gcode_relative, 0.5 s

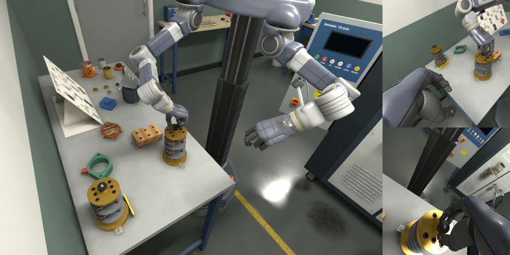R 422 1 1023, 0 0 -100, -93 37 0, 22, tips 15 27 125, 24 64 126, 7 64 126, -10 40 66, -21 39 60. L 422 330 1151, -22 -26 -94, -77 64 0, 28, tips 15 -25 125, 24 -68 126, 6 -69 126, -10 -40 66, -22 -39 60. Base. Camera 958 414 1613, -64 -40 -66, -59 81 8

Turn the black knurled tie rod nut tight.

T1 G91 G1 X-0.1 Y-0.5 Z-0.8 A-0.2 B0.2 C-51.5 S3.8
T1 M100 (thumb) 2.2 14.4 -5.0
T1 M100 (index) -0.4 -7.0 -2.4
T1 M100 (middle) -1.0 -6.7 -3.4
T1 M100 (ring) 0.1 0.1 -4.8
T1 M100 (little) 0.5 0.0 -4.4
T2 G91 G1 X0.2 Y-0.4 Z0.0 A0.0 B0.0 C0.0 S28.4
